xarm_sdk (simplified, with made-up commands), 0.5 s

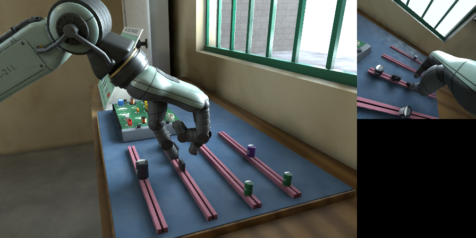R 640 -101 71, 9 2 -100, 100 -3 9, 8, tips 20 37 149, 21 75 150, 8 53 90, -13 48 80. Base. Camera 551 -527 291, 18 92 -35, 98 -19 -2
arm.set_servo_cartesian([640.1, -101.1, 71.0, 174.8, -1.3, 88.2])
arm.set_gripper_position(60)
arm.move_thumb(19.5, 36.8, 148.7)
arm.move_index(21.0, 75.4, 149.8)
arm.move_middle(8.0, 52.7, 89.6)
arm.move_ring(-13.4, 48.4, 79.7)
base.move(0.0, 0.0, 0.0)

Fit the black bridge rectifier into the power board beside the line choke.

arm.set_servo_cartesian([640.1, -101.7, 65.6, 174.6, -0.8, 87.8])
arm.move_thumb(19.6, 36.9, 148.7)
arm.move_index(20.8, 76.1, 150.0)
arm.move_middle(7.9, 52.9, 89.2)
arm.move_ring(-13.4, 47.8, 79.4)
base.move(0.1, 0.0, 0.0)
